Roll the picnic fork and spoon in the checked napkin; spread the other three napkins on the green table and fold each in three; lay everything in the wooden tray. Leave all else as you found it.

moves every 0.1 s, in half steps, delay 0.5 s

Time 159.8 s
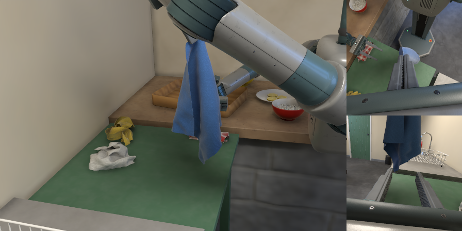C523 R525630547472504404404500528055e614604654 L515550501548587514530499405002e515516416

hold
hold
hold
hold
hold
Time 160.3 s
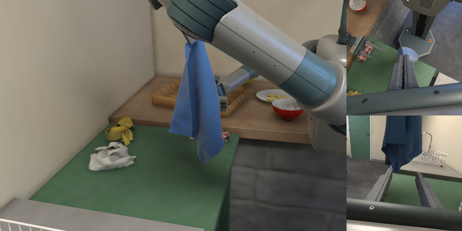C523 R524630547472504404404500528055e613604654 L514550501548587514530499405002e515517416

hold
hold
hold
hold
hold
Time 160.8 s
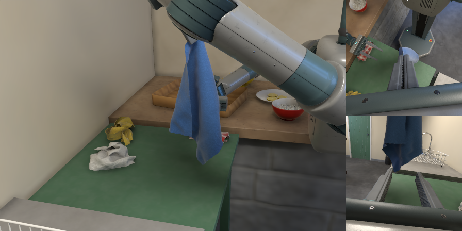C523 R525630547472504404404500528055e613604654 L514550501548587514530499405002e515517416

hold
hold
hold
hold
hold
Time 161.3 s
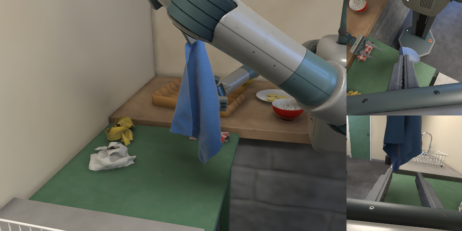C523 R525630547472504404404500528055e614604654 L514550501548587514530499405002e515517416

hold
hold
hold
hold
hold
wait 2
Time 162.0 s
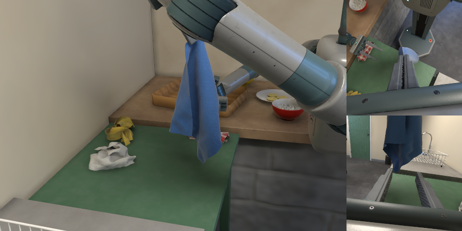C523 R525630547472504404404500528055e614604654 L514550501548587514530499405002e515517416

hold
hold
R497494490500492500484e471492496 L502500497500508500500
R493490482500484500500e452492491 L502504497500516500500
R488486476500478500500 L501506498500522500500
